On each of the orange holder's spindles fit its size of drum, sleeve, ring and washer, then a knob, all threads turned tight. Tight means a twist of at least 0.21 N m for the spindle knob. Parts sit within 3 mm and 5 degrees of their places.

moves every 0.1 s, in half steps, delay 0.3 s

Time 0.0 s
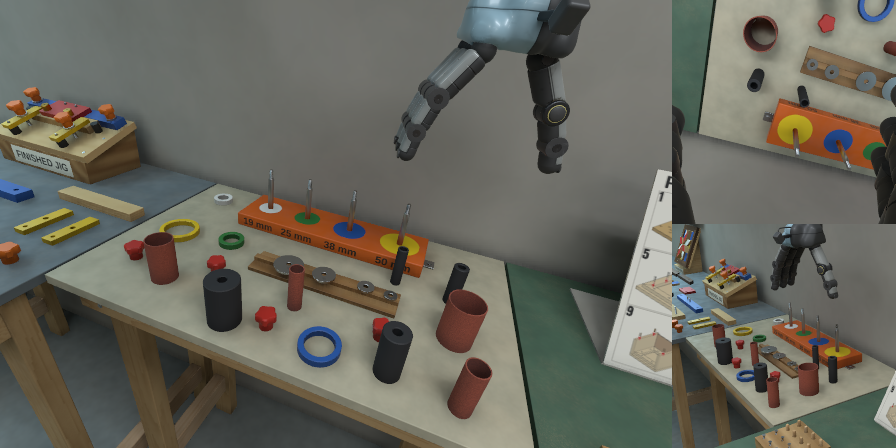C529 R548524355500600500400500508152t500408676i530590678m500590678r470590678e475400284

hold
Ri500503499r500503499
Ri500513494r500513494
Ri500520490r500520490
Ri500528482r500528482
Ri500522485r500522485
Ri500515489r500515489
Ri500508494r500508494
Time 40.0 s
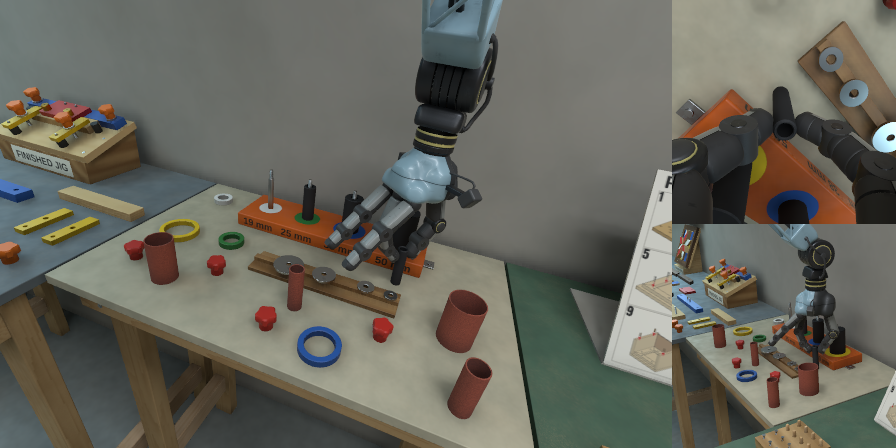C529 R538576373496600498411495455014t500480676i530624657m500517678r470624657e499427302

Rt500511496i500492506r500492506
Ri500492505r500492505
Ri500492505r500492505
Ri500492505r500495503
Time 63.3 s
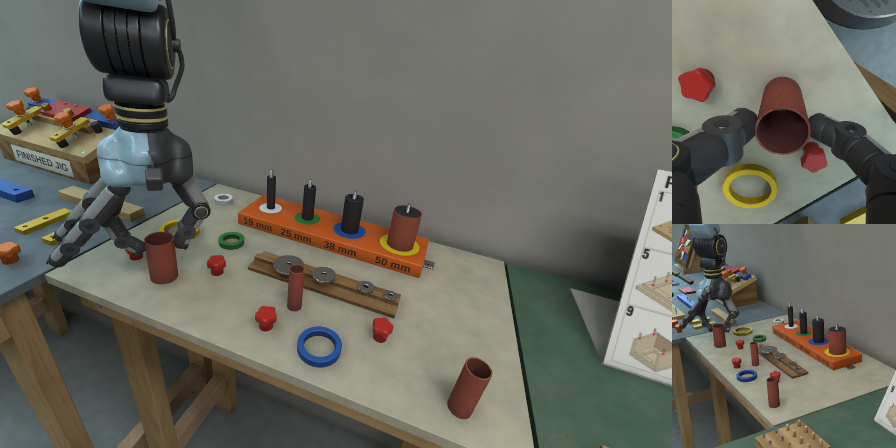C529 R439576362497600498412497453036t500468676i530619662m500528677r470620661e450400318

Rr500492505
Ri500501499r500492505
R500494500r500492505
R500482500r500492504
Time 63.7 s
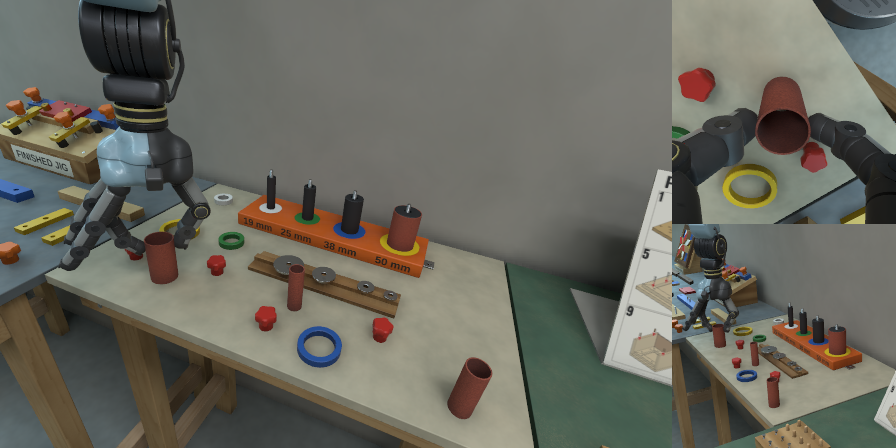C529 R439576362497600498412497453036t500469675i530607671m500527677r470609669e450400318

R509468505
R527454513
R551448526r500497501
R574444539
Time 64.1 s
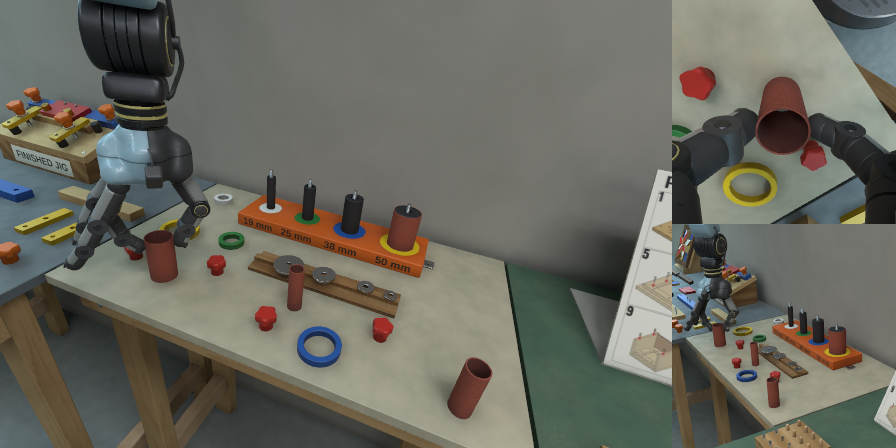C529 R439575362497600498412496453036t500469675i530603673m500527677r470600674e450399317

R589446547500502500500
R595450550
R597456552
R599460552
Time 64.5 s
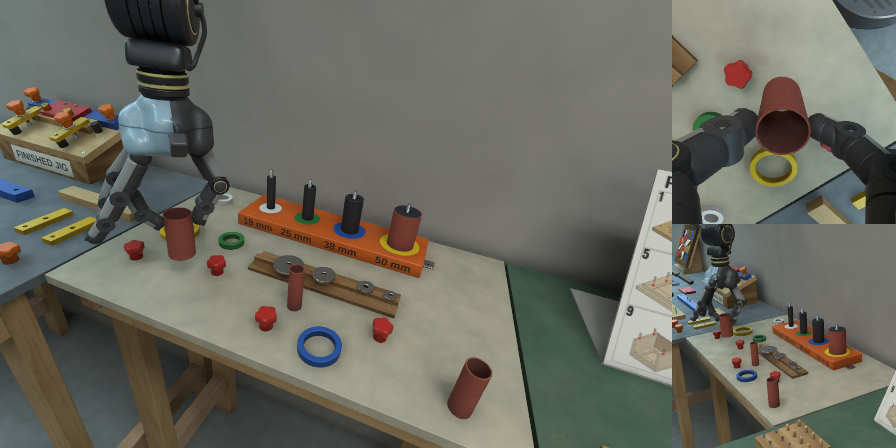C529 R448565367497600498412497453036t500469675i530603673m500527677r470595676e454396308

R601462552
R599464552
R598466554
R600468554
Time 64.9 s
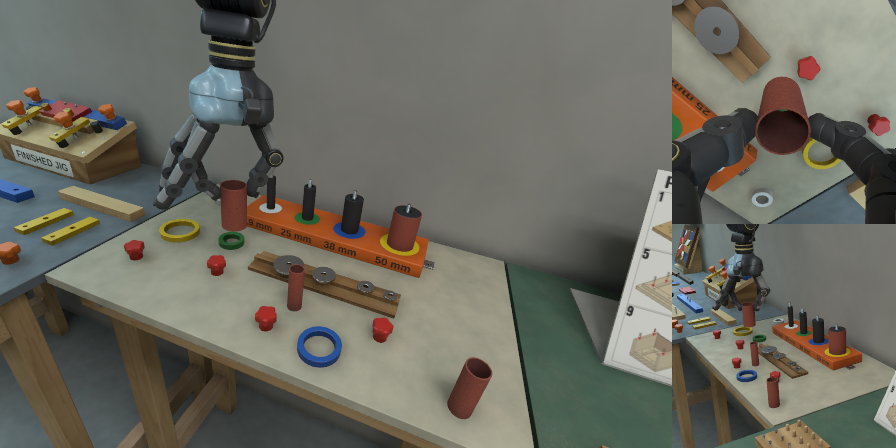C529 R467555377497600498411496454036t500469675i530603673m500527677r470595676e461398303

R602470555
R602472553
R601476552
R597480552
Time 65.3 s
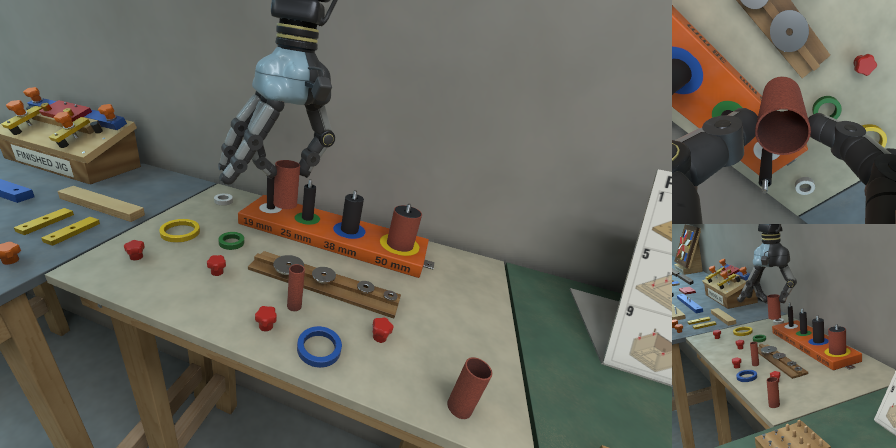C529 R488548388497600498411496454036t500469675i530603673m500527677r470595676e470403304

R583488546
R562496534500502498500
R538502521
hold
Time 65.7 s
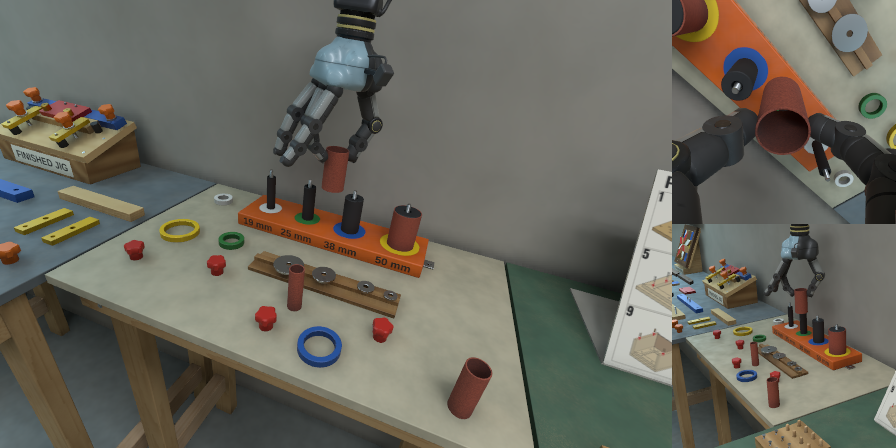C529 R508543399497600498411496454036t500469675i530603673m500527677r470595676e479411308

hold
hold
R500500500
hold
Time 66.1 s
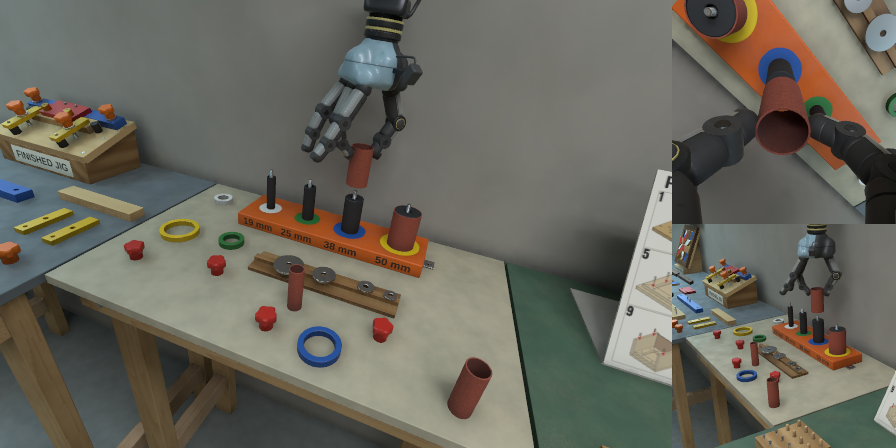C529 R517543404497600498411496455036t500469675i530603673m500527677r470595676e483416311

R500506500502500500500
R500516500
R500526500
R500532500
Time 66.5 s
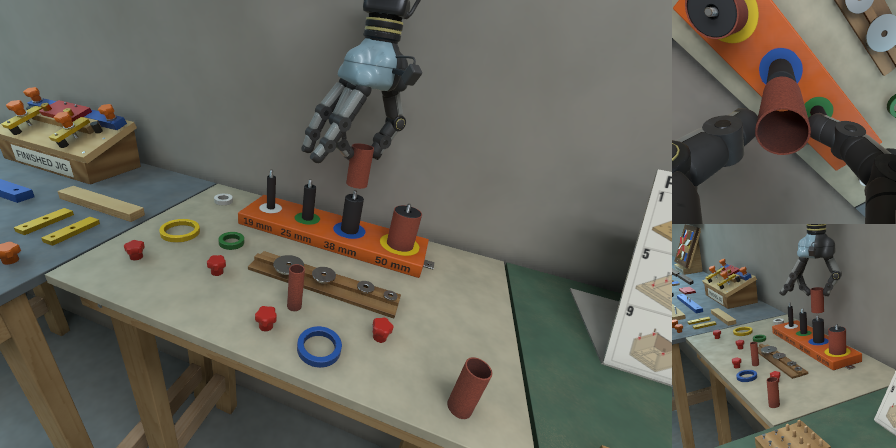C529 R517543404498600498411497455036t500469675i530603673m500527677r470595676e483416311

R498528500
R498522500
R500518500
R500518500
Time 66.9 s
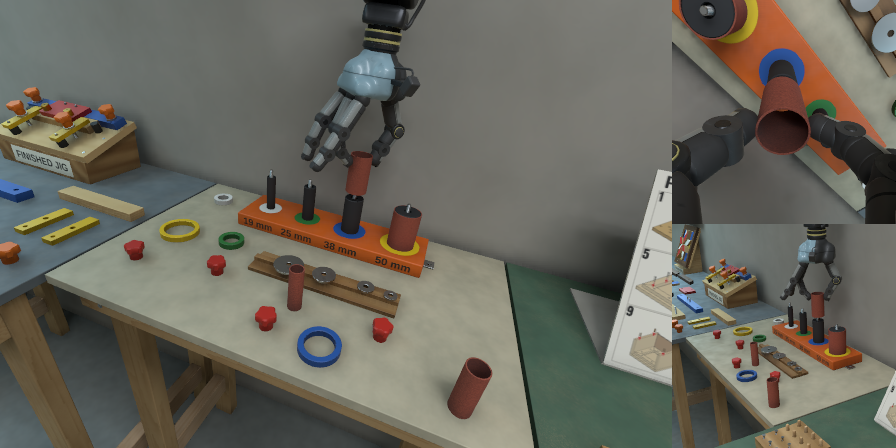C529 R517547404497600499411497455036t500469675i530603673m500527677r470595676e484417312

R500514498
R500506500
hold
hold
